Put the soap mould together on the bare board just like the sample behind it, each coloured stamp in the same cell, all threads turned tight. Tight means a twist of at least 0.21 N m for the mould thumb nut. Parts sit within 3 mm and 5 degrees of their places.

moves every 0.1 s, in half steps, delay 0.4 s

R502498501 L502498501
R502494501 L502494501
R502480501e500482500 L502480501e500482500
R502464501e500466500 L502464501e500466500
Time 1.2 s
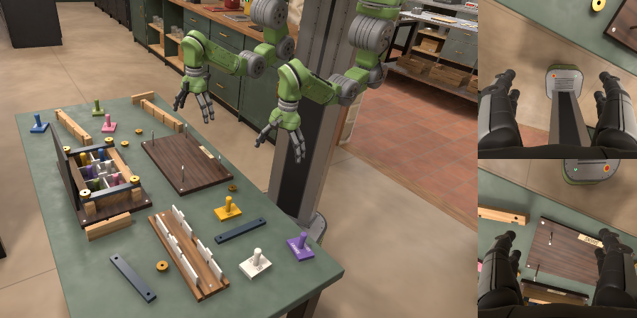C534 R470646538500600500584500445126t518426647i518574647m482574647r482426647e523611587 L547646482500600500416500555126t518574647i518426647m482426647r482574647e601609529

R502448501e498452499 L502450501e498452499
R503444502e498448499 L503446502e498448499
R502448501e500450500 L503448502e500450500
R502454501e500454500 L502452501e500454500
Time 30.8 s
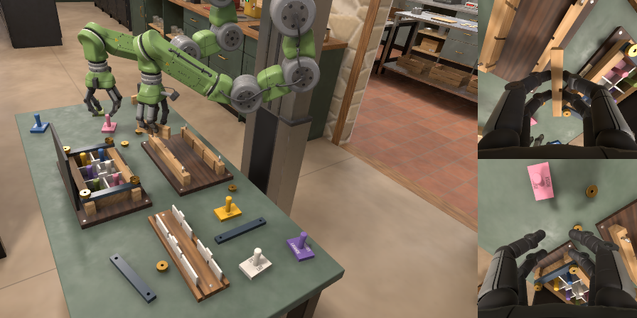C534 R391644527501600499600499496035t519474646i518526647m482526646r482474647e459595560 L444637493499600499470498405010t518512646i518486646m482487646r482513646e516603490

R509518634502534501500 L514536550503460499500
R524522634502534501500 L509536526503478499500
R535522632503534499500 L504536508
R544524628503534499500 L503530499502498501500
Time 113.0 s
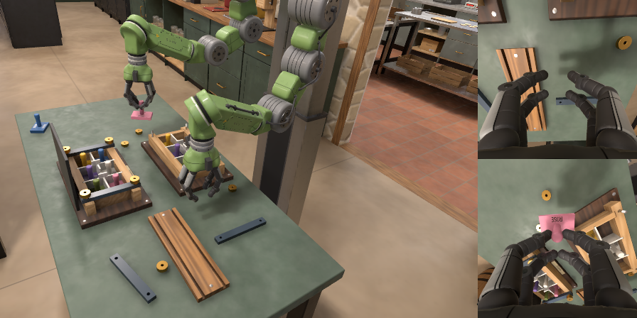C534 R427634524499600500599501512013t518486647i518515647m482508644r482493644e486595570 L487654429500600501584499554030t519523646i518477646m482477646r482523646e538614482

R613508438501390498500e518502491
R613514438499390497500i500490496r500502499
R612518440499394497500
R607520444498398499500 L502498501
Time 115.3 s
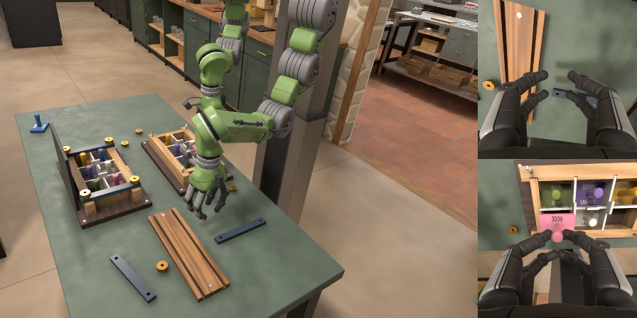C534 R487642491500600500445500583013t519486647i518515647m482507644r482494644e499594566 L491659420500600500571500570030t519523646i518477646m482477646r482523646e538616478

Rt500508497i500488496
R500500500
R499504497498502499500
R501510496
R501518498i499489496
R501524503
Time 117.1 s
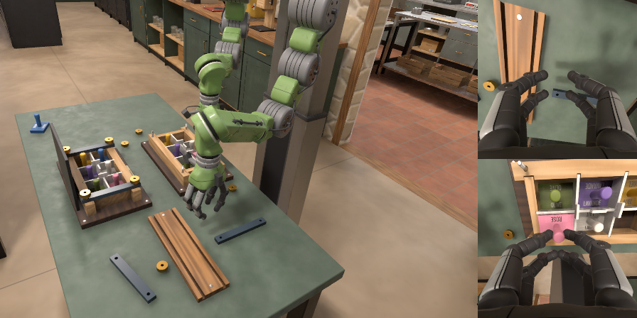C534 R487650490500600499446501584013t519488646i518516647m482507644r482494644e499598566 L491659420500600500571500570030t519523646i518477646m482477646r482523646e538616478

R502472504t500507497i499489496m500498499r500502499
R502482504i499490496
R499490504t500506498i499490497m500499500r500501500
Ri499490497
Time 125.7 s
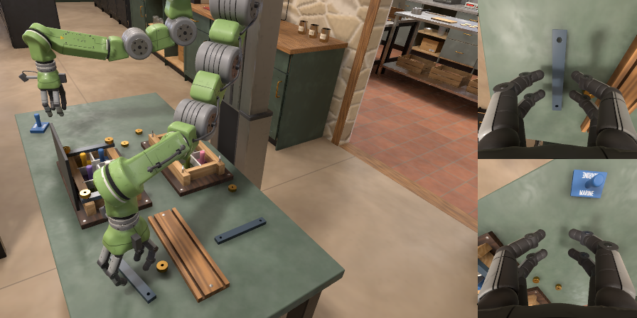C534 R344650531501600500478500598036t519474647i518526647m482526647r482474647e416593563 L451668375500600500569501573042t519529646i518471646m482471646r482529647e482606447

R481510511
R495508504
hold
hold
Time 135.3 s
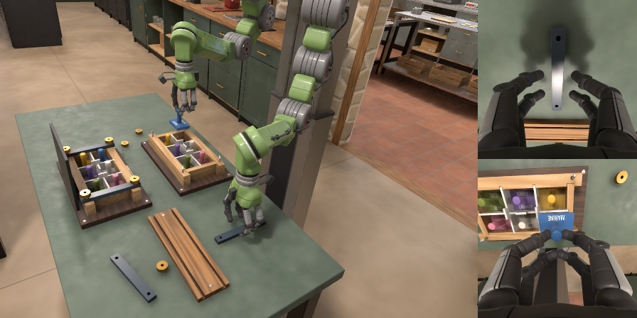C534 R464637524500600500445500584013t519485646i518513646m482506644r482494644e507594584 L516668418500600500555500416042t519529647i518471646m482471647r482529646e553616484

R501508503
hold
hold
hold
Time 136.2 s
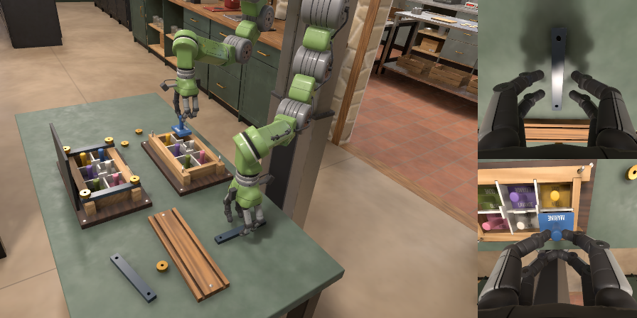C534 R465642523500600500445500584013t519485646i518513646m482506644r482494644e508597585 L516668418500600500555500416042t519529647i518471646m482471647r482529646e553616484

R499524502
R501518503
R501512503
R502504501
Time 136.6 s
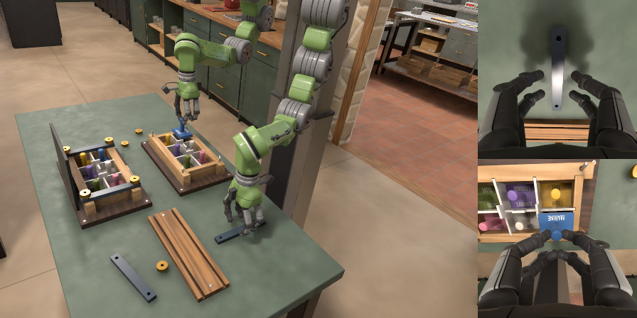C534 R466646523500600500445500583013t519485646i518513646m482506644r482494644e509598586 L516668418500600500555500416042t519529647i518471646m482471647r482529646e553616484

hold
hold
hold
R501506503 L503510502497500501500t500496500i500504500m500505500r500496500
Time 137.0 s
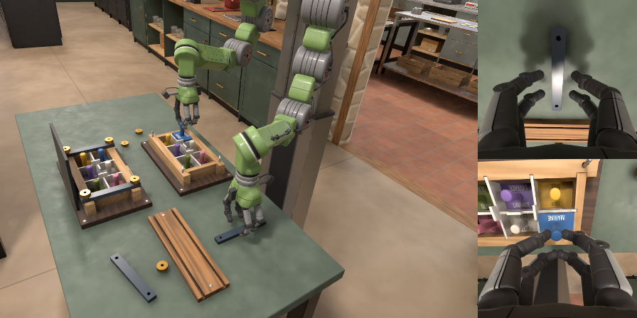C534 R466650523500600500445500584013t519485646i518513646m482506644r482494644e509600586 L516668418500600500555500416042t519529647i518471646m482471647r482529646e553616484

R501514503 L505520503t500493498i500508498m500509498r500492498
R502528501 L504526505t500497500i500502500m500502500r500498500
R500534500 L502524501t500496500i500504500m500504500r500496500
R501532503 L502516501t500492501i500508501m500507501r500492501
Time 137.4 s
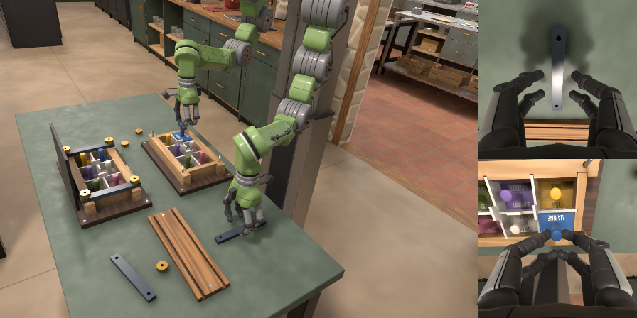C534 R466650523500600500445500584013t519485646i518513646m482506644r482494644e509600586 L516668418500600500555500416042t519529647i518471646m482471647r482529646e553616484

R501522503t500507497i501490496m500493497r500507497 Lt500489500i500511500m500511500r500489500
Rt500502499i500496499m500498499r500502499 Lt500497499i500503499m500504499r500497499
R502502501t500499500i500501500m500501500r500499500 Lt500488495i500517494m500518493r500484494
Rt500499500m500501500r500499500 L501500503t500480490i500528486m500528486r500473487
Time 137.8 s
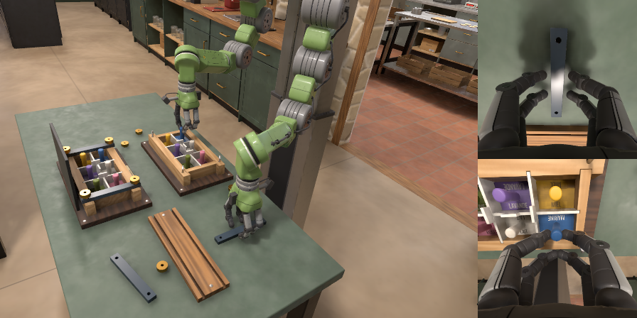C534 R466655523500600500445500583013t519485646i518513646m482506644r482494644e509603586 L517673418500600499555499416033t519524647i518475646m482476646r482524646e554617486

Rt500498500i500502500m500502500r500498500 Lt500475488i500533483m500533483r500467483
Rt500498500i500502500m500502500r500498500 Lt500475487i500533481m500534481r500467481
R501498503t500494500i500506500m500508500r500492500 Li500534481r500467481
R501486503t500494500i500507500m500513501r500488501
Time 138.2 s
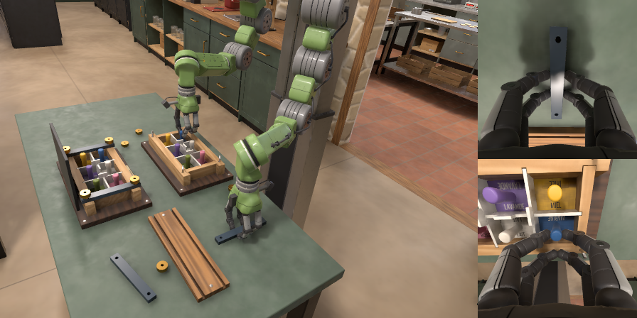C534 R466658523500600500445500584014t519484646i518514646m482507645r482493645e509604586 L517674418500600499555499416019t519517646i518482646m482483646r482517646e554617486

R501470503t500497500r500488501 L501496503r500467482
R501460503m500509501r500491501 L501486503
R497460505500502500500m500505501r500495501 L501474503
R480468508500506500500 L494462508
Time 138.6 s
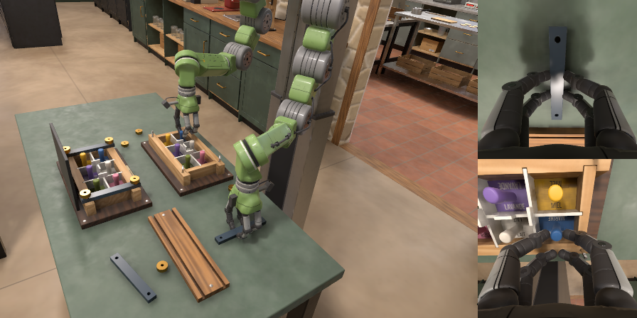C534 R466658523500600500445500584020t519481646i518517646m482509645r482490645e509604586 L517674418500600499555499416015t519515646i518484645m482484645r482516645e554617486

R459476514500510500500 L484454516
R431488524500516500500 L466448533
R408500537500524500500 L447442551
R391508552500528500500 L428440572
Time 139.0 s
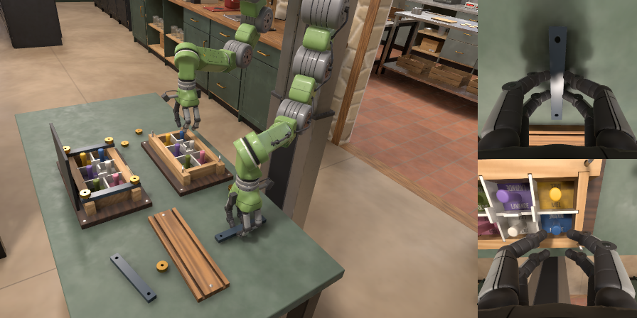C534 R465651523500600499445500584029t519477646i518522646m482521646r482479646e509601586 L517672418500600499555499416015t519515645i518484645m482484645r482515645e554617486

R384514569502532501500 L412438588
R388520584502532501500 L408440602
R399524596501532503500t500499500 L409442607
R413526608501532503500 L412448610
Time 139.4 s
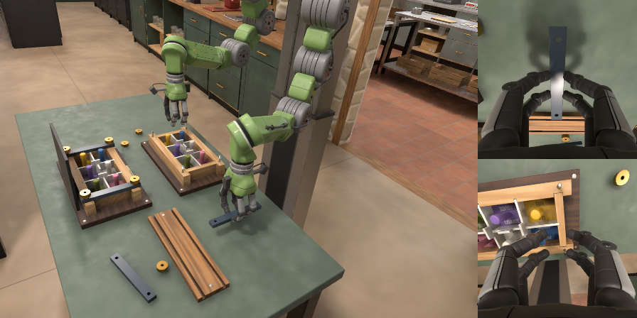C534 R453649527500600499455501589029t519478646i518523646m482523646r482478646e505600583 L510662424500600499555499416015t519515645i518484645m482484645r482515645e553616487

R426526614501532503500 L415452612
R443526606501530503500 L420462615
R459522590501524503500 L425472619
R475514565502516501500 L430484619
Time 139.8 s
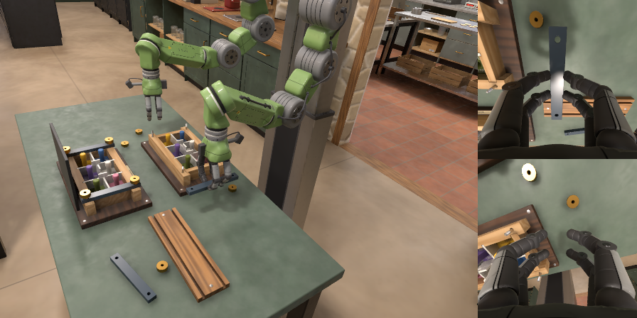C534 R430652543501600500476500597029t519477646i518523646m482523646r482478646e496600581 L492650443500600498555498416015t519515645i518484645m482484645r482515645e548613491

R487506542502510501500 L433490621
R497502519 L436498624
L443502625
L446508627
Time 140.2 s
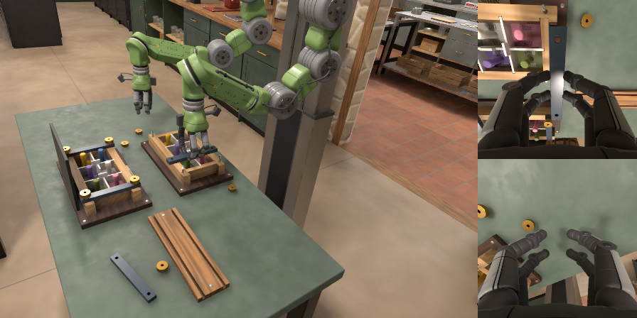C534 R417658564500600499496501600030t519477646i518523646m482523646r482478646e492602584 L476643466501600498555498416015t519515645i518484645m482484645r482515645e541608496

L452512629
L457516625
L464516618
L473518595
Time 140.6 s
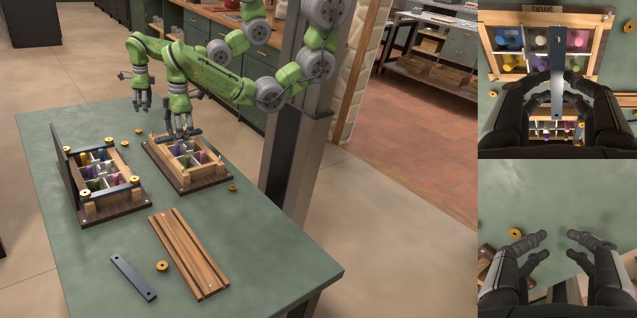C534 R415659569500600500501500600030t519477646i518523646m482523646r482478646e491602585 L462642491501600498555498416015t519515645i518484645m482484645r482515645e533607502

L482518570
L492520540
L499518519
L502516504
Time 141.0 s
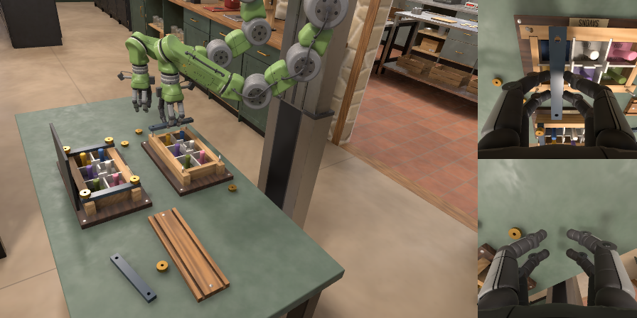C534 R415659569500600500501500600030t519477646i518523646m482523646r482478646e491602585 L453645516501600498555498416015t519515645i518484645m482484645r482515645e525608511

L502510501
L501506498
L503502499
hold
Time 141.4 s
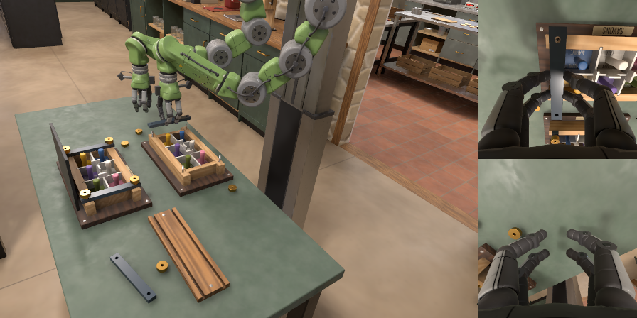C534 R415659569500600500501500600030t519477646i518523646m482523646r482478646e491602585 L450650526501600499555498416015t519515645i518484645m482484645r482515645e523609515

L503500499502500501500
hold
L503498499
hold
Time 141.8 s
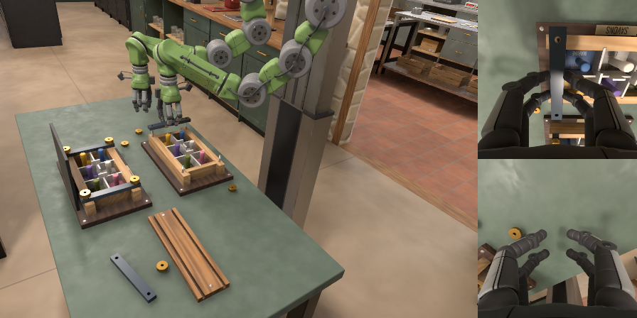C534 R415659569500600500501500600030t519477646i518523646m482523646r482478646e491602585 L450652527500600499555499416015t519515645i518484645m482484645r482515645e523610514

hold
R503498499 L504498498
R504498498
hold
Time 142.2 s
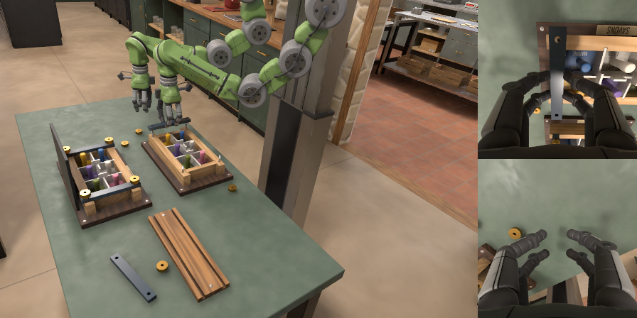C534 R415659569500600500501500600030t519477646i518523646m482523646r482478646e491602585 L450652527500600500555500416015t519515645i518484645m482484645r482515645e523610514

hold
hold
L503502499500502500500
L503506499
L503512499
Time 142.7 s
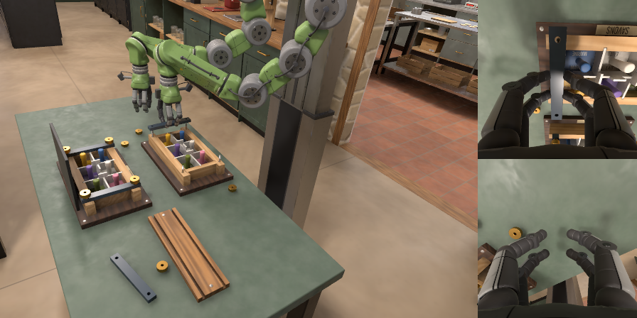C534 R415659569500600500501500600030t519477646i518523646m482523646r482478646e491602585 L450652526500600500555500416015t519515645i518484645m482484645r482515645e523610514

L502514501
L503514499
L503510499
hold
hold
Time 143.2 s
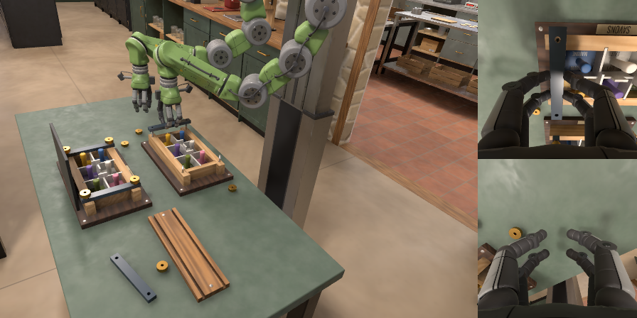C534 R415659569500600500501500600030t519477646i518523646m482523646r482478646e491602585 L450653526500600500554500416015t519515645i518484645m482484645r482515645e524610514

hold
L503506499
L503512499
L504516498
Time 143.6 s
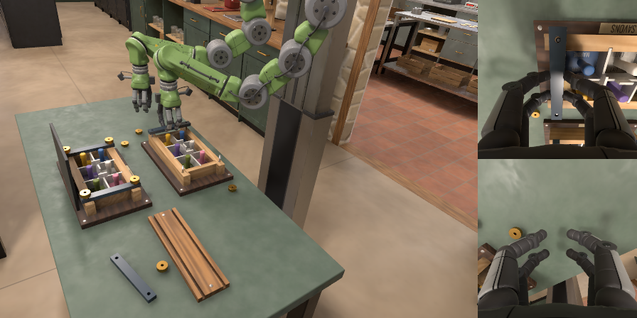C534 R415659569500600500501500600030t519477646i518523646m482523646r482478646e491602585 L450656526500600500554500416015t519515645i518484645m482484645r482515645e524611514

L504516498t500482492i500527487m500527487r500475488
L503512499t500494498i500510497m500510497r500491497
Lt500501500i500499500m500499500r500501500
Lt500501500m500499500r500501500
Lt500501500i500498500m500498500r500501500
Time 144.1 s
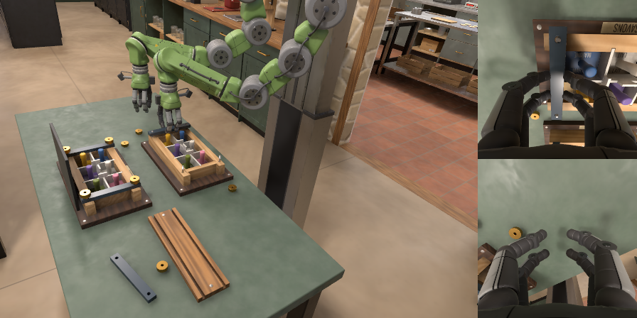C534 R415659569500600500501500600030t519477646i518523646m482523646r482478646e491602585 L450658526500600500554500416015t519515645i518484645m482484645r482515645e524611514

Lt500502500i500498500m500498500r500501500
L504496501i500498500r500502500
L504488501
L503474499
L503452499t500502500m500498500r500502500
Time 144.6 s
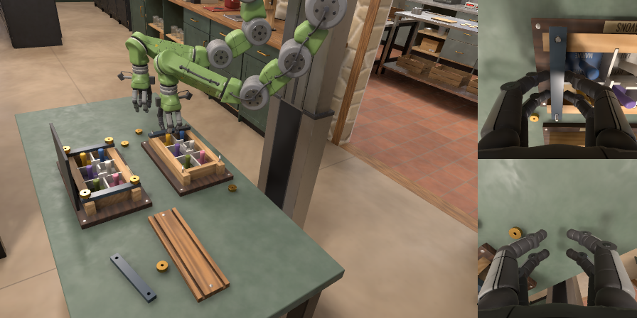C534 R415659569500600500501500600030t519477646i518523646m482523646r482478646e491602585 L450660526500600500554500416021t519518646i518481646m482481646r482518646e525611514

L503438499i500499500
L503444499t500503501r500502501
L502460501i500498501
L503480499m500499501
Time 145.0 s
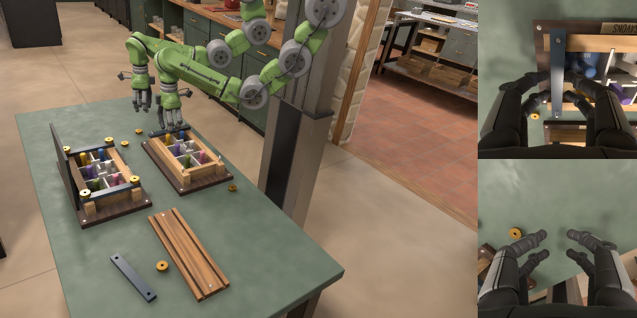C534 R415659569500600500501500600030t519477646i518523646m482523646r482478646e491602585 L450656526500600500554500416024t519519646i518479646m482480646r482520646e524611514

Lr500501500
L503498499
hold
B500501500
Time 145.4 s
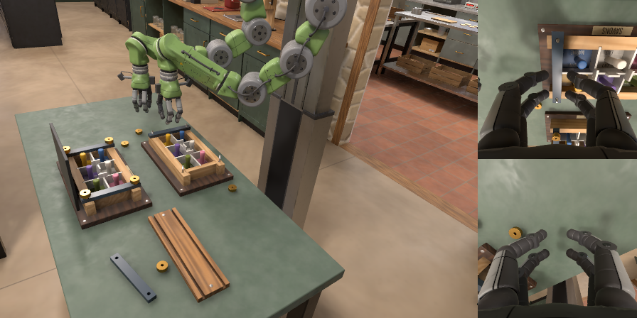C534 R415659569500600500501500600030t519477646i518523646m482523646r482478646e491602585 L450647527500600500554500416028t519522647i518478646m482479646r482522647e523609514

B504506500
B510516500
B517529500
B524540500
B529548501
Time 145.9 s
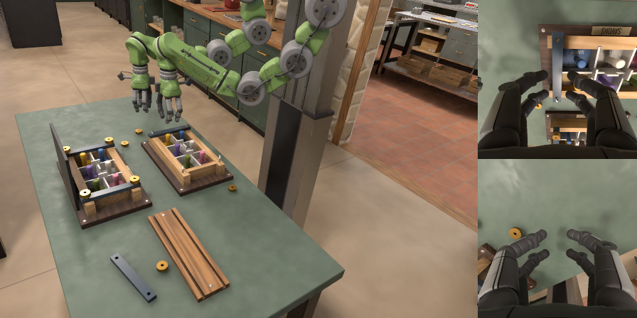C534 R415659569500600500501500600030t519477646i518523646m482523646r482478646e491602585 L450646527500600500554500416029t519522647i518477647m482478647r482523646e522608514

B533554501
B534556501
B535556500
B532553500
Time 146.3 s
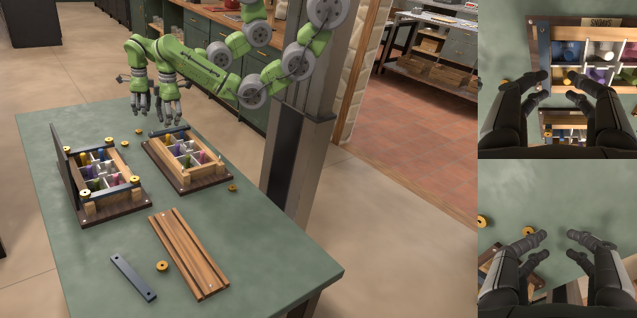C534 R416659559500600499501501600030t519477646i518523646m482523646r482478646e492602573 L451646516500600499554499416029t519522647i518477647m482478647r482523646e523608502

B528547500
B523537500
B517527500
B510515500
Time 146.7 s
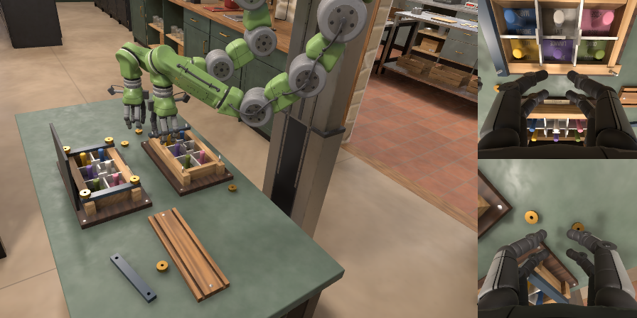C534 R417659530500600500500500600030t519477646i518523646m482523646r482478646e493602547 L452646487500600500554500416029t519522647i518477647m482478647r482523646e524608476

hold
hold
hold
hold
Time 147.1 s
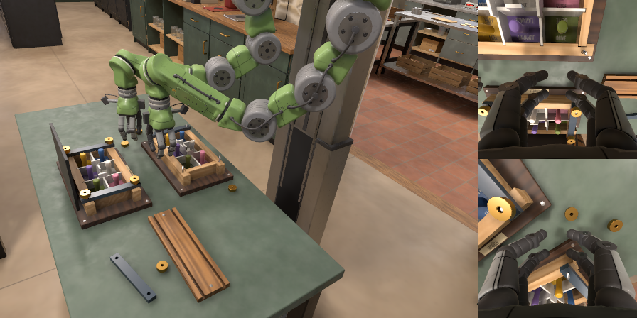C534 R418659511500600500500500600030t519477646i518523646m482523646r482478646e494602528 L453646468500600500554500416029t519522647i518477647m482478647r482523646e525608457

hold
hold
hold
hold
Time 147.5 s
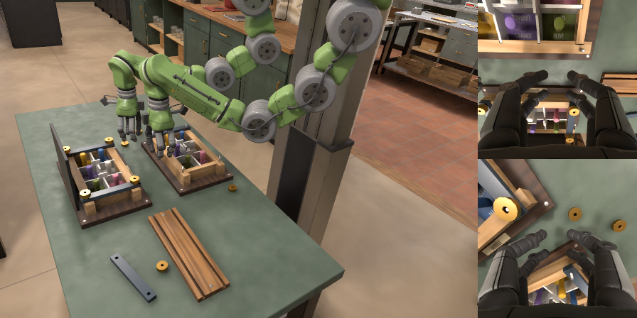C534 R418659511500600500500500600030t519477646i518523646m482523646r482478646e494602526 L453646469500600499554500416029t519522647i518477647m482478647r482523646e525608456

hold
hold
R498506513500498500500t500497500i500504500m500504500r500496500 L503500488500506500500t500502500i500498500m500498500r500502500
R492516526500496500500t500493500i500507500m500507500r500492500 L502502468500512500500t500507500i500494500m500493500r500506500
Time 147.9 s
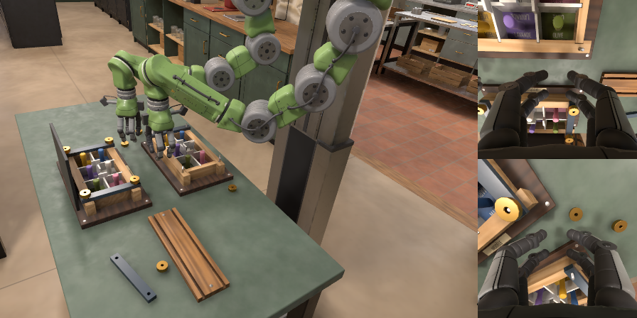C534 R418659510500600500500500600030t519477646i518523646m482523646r482478646e493602526 L452646467500600500554500416029t519522647i518477647m482478647r482523646e525608456

R488524543500494500500 L501506441500524500500i500494500r500506500
R484526552500492500500 L501508416500534500500
R490528544500492500500 L502512390500546500500
R494522527 L502516371500554500500
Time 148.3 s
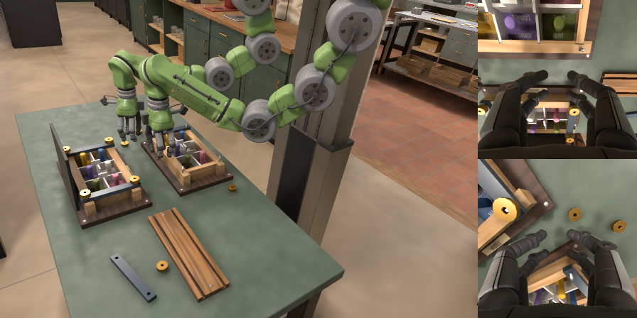C534 R418659511500600500500500600031t519476646i518523646m482523646r482477646e493602526 L452646467500600500553500415029t519523647i518477647m482477647r482523646e525608456

R501518510502498501500 L502520361500558500500
R501508503 L502524357499560502500
L502528357499560502500
L501530359497558501500
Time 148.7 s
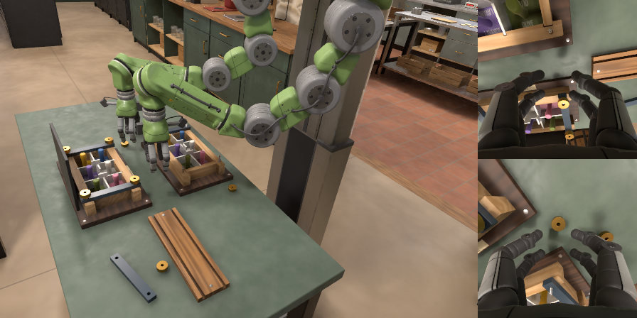C534 R414665520501600499495501600044t519470646i518529646m482529646r482470646e491603528 L452648451500600500533500405042t519529647i518472647m482471647r482529647e526608449

L501532359497558501500
L501532359499560502500
L502532364499558502500
L501532373498554503500
